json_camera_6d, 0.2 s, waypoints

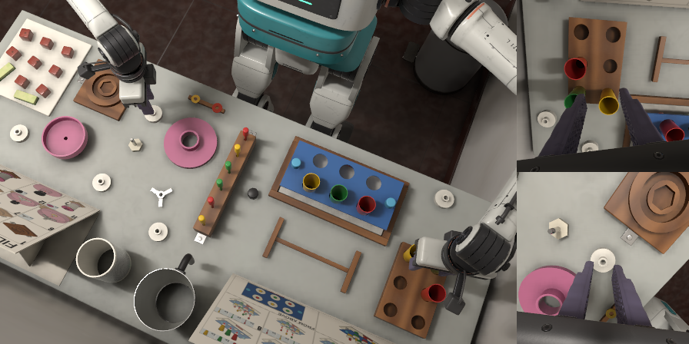R -262 -164 1216, 1 29 96, -6 -95 29, 28. L 340 190 1022, 0 28 96, -98 -19 6, 48. Base. Camera 1185, -1 -29 -96
{"right": {"position": [-0.262, -0.164, 1.216], "rotation": [-0.998, 0.062, -0.009, -0.062, -0.954, 0.292], "gripper": 0.028}, "left": {"position": [0.340, 0.190, 1.022], "rotation": [-0.196, 0.941, -0.276, -0.981, -0.187, 0.057], "gripper": 0.048}, "base": [0.000, 0.000, 0.000]}

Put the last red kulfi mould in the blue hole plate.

{"right": {"position": [-0.263, -0.164, 1.216], "rotation": [-0.998, 0.062, -0.008, -0.061, -0.955, 0.291], "gripper": 0.028}, "left": {"position": [0.368, 0.231, 1.015], "rotation": [-0.196, 0.938, -0.285, -0.981, -0.185, 0.065], "gripper": 0.048}, "base": [0.000, 0.000, 0.000]}
